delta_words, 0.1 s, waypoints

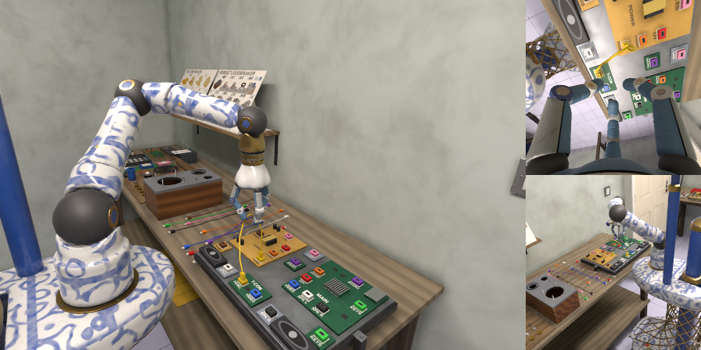R -17 363 714, 3 100 1, 98 -2 -19, 34, tips 0 -25 147, 21 12 147, -22 12 146. Base. Camera 588, 1 33 95, 100 -2 0

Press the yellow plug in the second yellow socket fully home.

R right 1 away 1 tipaway 0 open 1t500500500i500500500m500500500 B500500500
